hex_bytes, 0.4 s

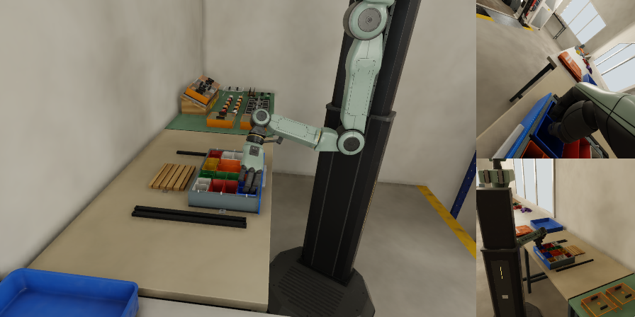R 63 585 969, -21 98 -3, -5 -5 -100, 0, tips 20 48 149, 30 65 149, 8 64 150, -13 52 67. Base. Camera 653, 2 43 90, 100 -4 0

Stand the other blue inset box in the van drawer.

8107FE849800800800FFF7D974584780984981B80684682A800800800800800800
